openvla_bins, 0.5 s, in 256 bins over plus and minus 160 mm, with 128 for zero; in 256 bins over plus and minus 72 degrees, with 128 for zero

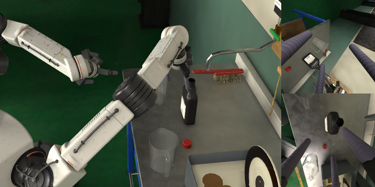R 173 -64 1641, 18 60 78, 59 -70 40, 96. L -167 -100 1635, 26 -3 96, -31 -95 5, 116. Camera 1233, 1 -79 -61

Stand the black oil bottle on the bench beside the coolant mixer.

106 139 102 127 128 128 219 128 128 128 128 128 128 255
